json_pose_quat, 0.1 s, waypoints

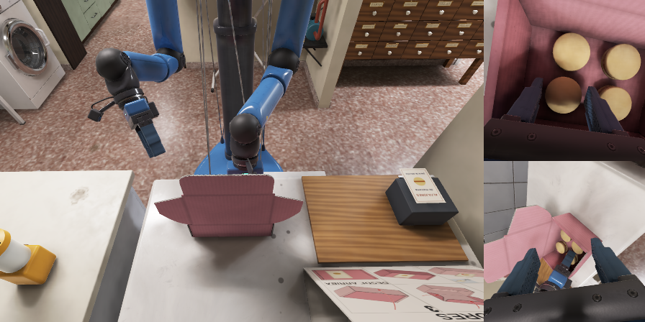R 542 -199 194, 60 37 -71, -56 -44 -70, 75. L 595 26 32, 37 0 -93, 0 -100 0, 61. Base. Camera 972 16 673, -63 0 -77, 1 100 -1
{"right": {"position": [0.542, -0.199, 0.194], "rotation": [0.325, -0.826, 0.415, -0.199], "gripper": 0.075}, "left": {"position": [0.595, 0.026, 0.032], "rotation": [0.002, 0.982, 0.002, 0.189], "gripper": 0.061}, "base": [0.000, 0.000, 0.000]}

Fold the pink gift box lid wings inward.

{"right": {"position": [0.543, -0.199, 0.194], "rotation": [0.326, -0.825, 0.418, -0.198]}, "left": {"position": [0.590, 0.031, 0.105], "rotation": [0.000, 0.982, 0.006, 0.188]}}
